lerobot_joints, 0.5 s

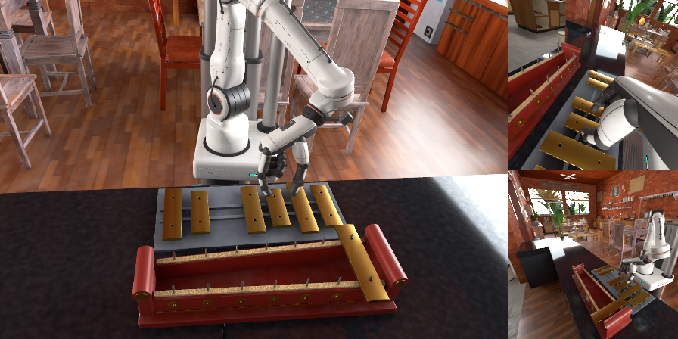R joints -44 -6 125 -68 91 122, 453 150 89, 33 5 -94, 13 -99 -1, 26, tips 22 34 176, 21 100 178, 9 61 105, -14 58 93, -31 55 84. Torso joints 346. Base. Camera 1158 18 711, -78 7 -62, 2 100 8
{"j1.pos": -44.5, "j2.pos": -6.0, "j3.pos": 124.7, "j4.pos": -67.8, "j5.pos": 91.3, "j6.pos": 122.0, "grip.pos": 19, "thumb_x.pos": 21.7, "thumb_y.pos": 33.8, "thumb_z.pos": 176.2, "index_x.pos": 21.2, "index_y.pos": 99.9, "index_z.pos": 178.1, "middle_x.pos": 9.2, "middle_y.pos": 61.3, "middle_z.pos": 105.2, "ring_x.pos": -14.0, "ring_y.pos": 57.5, "ring_z.pos": 93.4, "little_x.pos": -30.7, "little_y.pos": 55.4, "little_z.pos": 84.3, "t1.pos": 346.5, "forward.pos": 0.0, "left.pos": 0.0, "turn_left.pos": 0.0}

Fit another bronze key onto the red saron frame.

{"j1.pos": -44.6, "j2.pos": -4.4, "j3.pos": 127.1, "j4.pos": -67.0, "j5.pos": 88.1, "j6.pos": 125.6, "grip.pos": 19, "thumb_x.pos": 21.7, "thumb_y.pos": 33.7, "thumb_z.pos": 176.1, "index_x.pos": 20.9, "index_y.pos": 99.5, "index_z.pos": 178.0, "middle_x.pos": 9.1, "middle_y.pos": 61.5, "middle_z.pos": 105.6, "ring_x.pos": -14.1, "ring_y.pos": 57.6, "ring_z.pos": 93.5, "little_x.pos": -30.4, "little_y.pos": 55.3, "little_z.pos": 84.2, "t1.pos": 346.5, "forward.pos": 0.1, "left.pos": 0.0, "turn_left.pos": 0.0}
